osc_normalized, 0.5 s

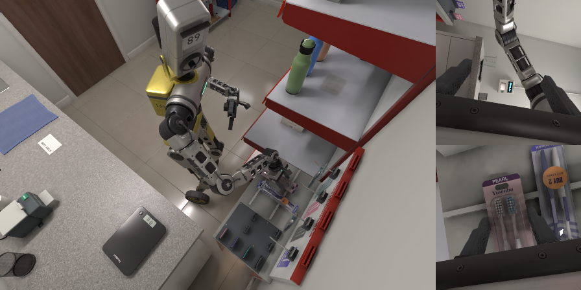R 546 -180 779, 49 -22 -84, -42 -91 -1, 59. L 224 12 989, 9 -99 12, -1 12 99, 110. Base. Camera 346 -629 1843, -15 49 -86, 97 22 -5

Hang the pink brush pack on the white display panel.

[-0.122, -0.089, 0.467, -0.228, -0.484, -0.006, -0.02, 0.000, 0.000, 0.000, 0.000, 0.000, 0.000, -1.00, 0.000, 0.000, 0.000]
